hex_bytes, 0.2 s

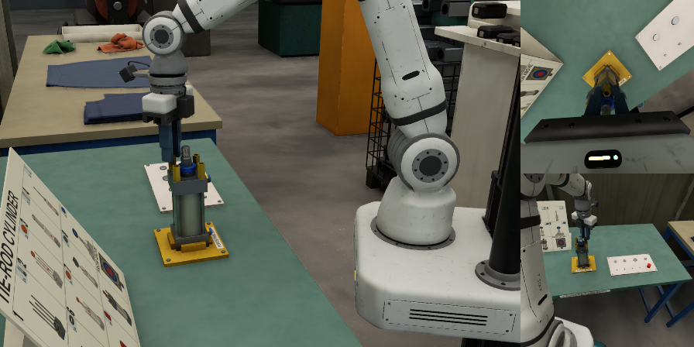R -164 383 1009, 0 100 -1, 35 1 94, 19. Base. Camera 573, 0 39 92, 100 -1 0

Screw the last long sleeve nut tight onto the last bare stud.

7FD803803800800800F1C800800800
